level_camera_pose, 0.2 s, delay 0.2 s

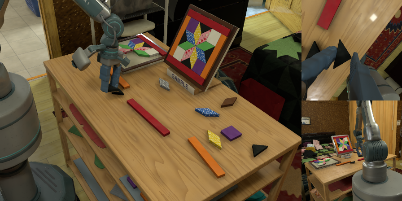R -166 743 1043, -15 97 -19, -60 -24 -76, 37. Base. Camera 840, 1 61 79, 100 -2 0
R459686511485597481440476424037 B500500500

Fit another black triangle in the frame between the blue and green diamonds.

R462686540491597478464477410033
